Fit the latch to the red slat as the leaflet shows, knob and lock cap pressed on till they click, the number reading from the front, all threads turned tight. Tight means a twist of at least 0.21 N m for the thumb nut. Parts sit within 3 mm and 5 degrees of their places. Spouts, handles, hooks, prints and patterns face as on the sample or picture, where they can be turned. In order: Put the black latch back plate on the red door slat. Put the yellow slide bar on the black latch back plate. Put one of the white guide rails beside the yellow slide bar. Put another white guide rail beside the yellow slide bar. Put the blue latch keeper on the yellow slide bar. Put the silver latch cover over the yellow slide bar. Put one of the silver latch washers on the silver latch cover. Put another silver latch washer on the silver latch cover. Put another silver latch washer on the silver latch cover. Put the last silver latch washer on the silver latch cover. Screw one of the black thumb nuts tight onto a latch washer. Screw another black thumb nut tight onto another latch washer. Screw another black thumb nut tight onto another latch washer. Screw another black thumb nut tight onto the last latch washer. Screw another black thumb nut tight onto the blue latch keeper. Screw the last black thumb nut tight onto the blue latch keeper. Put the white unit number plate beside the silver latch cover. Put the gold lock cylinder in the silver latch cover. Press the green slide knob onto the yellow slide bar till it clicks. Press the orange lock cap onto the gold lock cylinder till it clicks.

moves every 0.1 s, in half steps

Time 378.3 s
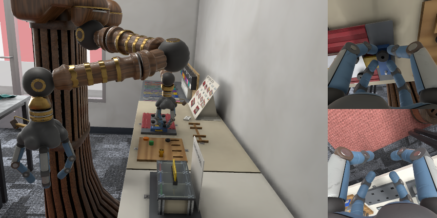C517 R419611433500600500592500538060t500460679i540500679m500540679r460500679e507522481 L507645654499600499571500429037t500529679i529500679m500472679r471500679e482555754

L498500501502394500500e448580493
L498498501502394499500
L498500501502394499500
L498500500500394500500e444582475
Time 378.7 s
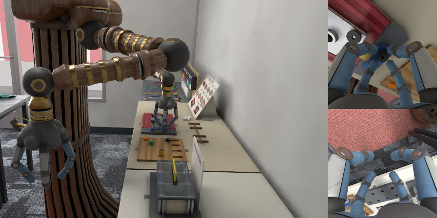C517 R419611433500600500592500538060t500460679i540500679m500540679r460500679e507522481 L507645654499600499600501504037t500529679i529500679m500472679r471500679e470572752

L498500500500394500500
L498500501502394499500e441582462
L498500501502394499500
L498500501502402500500
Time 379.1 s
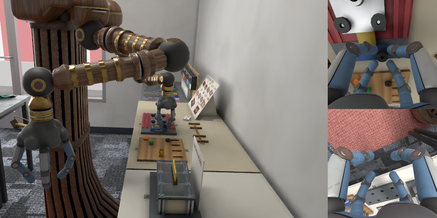C517 R419611433500600500592500538060t500460679i540500679m500540679r460500679e507522481 L507645654500600499566501575037t500529679i529500679m500472679r471500679e456590744

L498500501500440500500
L498500501500480498500
hold
hold
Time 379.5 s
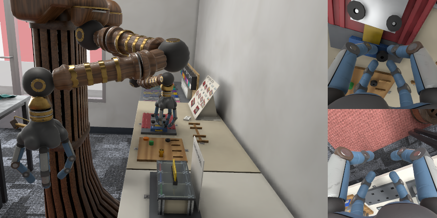C517 R419611433500600500592500538060t500460679i540500679m500540679r460500679e507522481 L507645654501600499543500590037t500529679i529500679m500472679r471500679e451595741

L498502501500504500500t500497500i497500500m500502500r503500500
L498504501t500495500i495500500m500505500r505500500e516486508
L498502501500506500500t500495500i494500500e518484509
L498500501500510500500t500495500i494500500m500505500r505500500
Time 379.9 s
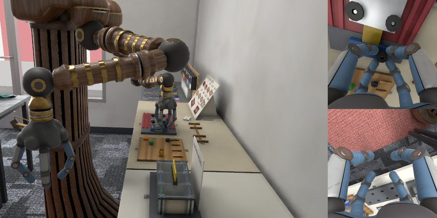C517 R419611433500600500592500538060t500460679i540500679m500540679r460500679e507522481 L507646654501600500545500589029t500524679i525500679m500475679r475500679e453593742

L500498502500522500500t500495500i494500500m500505500r505500500
L500498502500538500500t500495500i494500500m500505500r505500500
L498500501500566500500t500497498i494500497m500505497r504500497
L498500501500592500500t500492495i487501492m500512493r512500493e553432534
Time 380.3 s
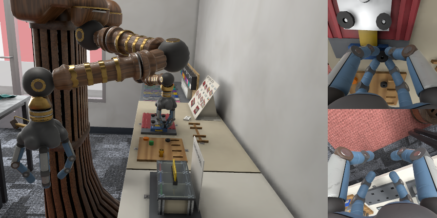C517 R419611433500600500592500538060t500460679i540500679m500540679r460500679e507522481 L507645654500600500571500571025t500522680i522500680m500477680r478500680e460586746

L500500502498604501500t500487492i480501487m500519488r519500488
L500498502498604501500t500486492i479501487m501520488r520500488
L498498501498604500500r519500489e559422521
L498496501498606500500i480500489
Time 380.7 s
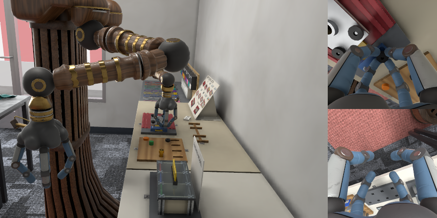C517 R419611433500600500592500538060t500460679i540500679m500540679r460500679e507522481 L507646654500600500600500499022t500520678i521500679m500479678r479500678e473569752

L497496503498606500500m500519489r519500490
L497496503500604500500e553424501
L498496501500604500500
L497496503500606502500
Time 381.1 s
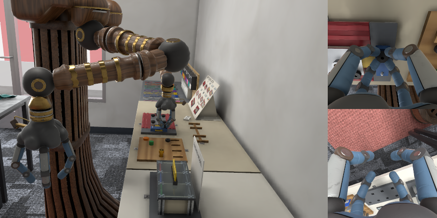C517 R419611433500600500592500538060t500460679i540500679m500540679r460500679e507522481 L507646654500600500568500427022t500521678i521500679m500479678r479500678e485552752

L497496503500606502500e549426488
L497496503498604501500
L499496504498604500500
L497496503500606500500
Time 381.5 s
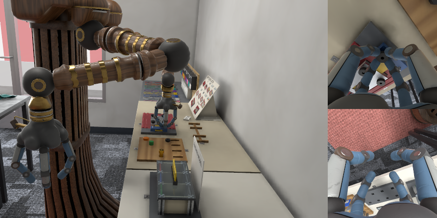C517 R419611433500600500592500538060t500460679i540500679m500540679r460500679e507522481 L507646654500600500494500400022t500521678i521500679m500479678r479500678e495535749

L497496503500606500500
L499496504500604500500e537436470
L499496504500604500500
L499496504500606500500
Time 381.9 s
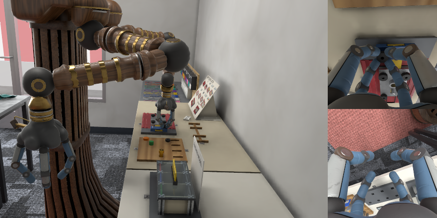C517 R419611433500600500592500538060t500460679i540500679m500540679r460500679e507522481 L507646654500600501424501435022t500521678i521500679m500479678r479500678e504521742

L499496504500606500500
L499496504502604500500
L499496504502604500500
L499496504500606500500
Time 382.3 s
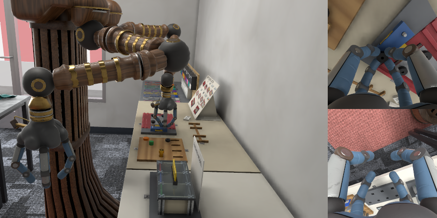C517 R419611433500600500592500538060t500460679i540500679m500540679r460500679e507522481 L507646654501600501400501500022t500521678i521500679m500479678r479500678e512507731

L499496504500606500500
L499496504500604500500
L499496504500604500500
L499496504502604500500e522444429
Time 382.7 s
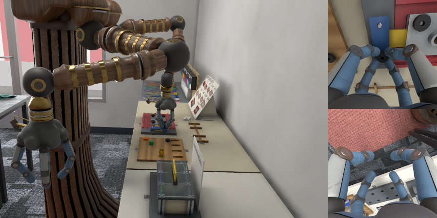C517 R419611433500600500592500538060t500460679i540500679m500540679r460500679e507522481 L507646654501600499438501579022t500521678i521500679m501479678r479500678e517494718

L500496502502600500500e514466446
L500496502500594500500e505482479
L499496504500564500500e501492494
L499496504500526498500
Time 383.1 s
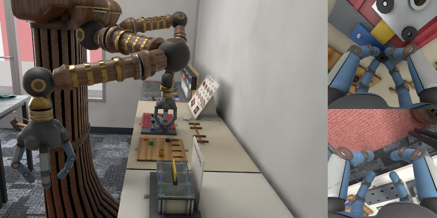C517 R419611433500600500592500538060t500460679i540500679m500540679r460500679e507521481 L507646654500600500499500600022t500520678i521500679m501479678r479499678e519490712

hold
hold
L500494502500496500500t500492496i486500493m500513494r512501494e498500510
L500494502500494500500t500498499i497500499m500503499r503500499e495506521
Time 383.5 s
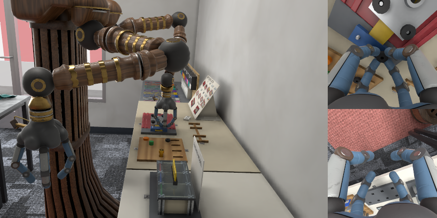C517 R419611433500600500592500538060t500460679i540500679m500540679r460500679e507522481 L507646654500600500501500600023t500521678i521500679m501478678r479499678e519490713

L499494504500492500500t500501500i501500500m500499500r499500500e492516523
L497496503500490500500t500501500m500499500r499500500e493514527
L498498501500478500500t500502499i501500499m499499499r498500499
L498500501500462498500t500503500i502500499m499498499r497500500
